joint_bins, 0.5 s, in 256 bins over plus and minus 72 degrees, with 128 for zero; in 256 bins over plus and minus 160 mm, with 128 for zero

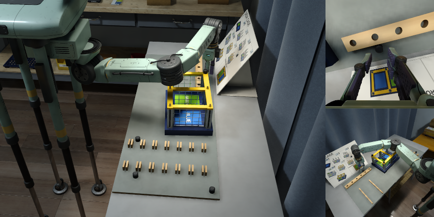R joints 18 98 -84 85 -83 96 -98, 745 237 879, 0 0 -100, 26 97 0, 35. Torso joints 610. Base. Camera 636 -1171 1767, -6 78 -62, 100 8 0

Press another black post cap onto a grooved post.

130 125 126 131 126 125 129 17 128 128 128 128
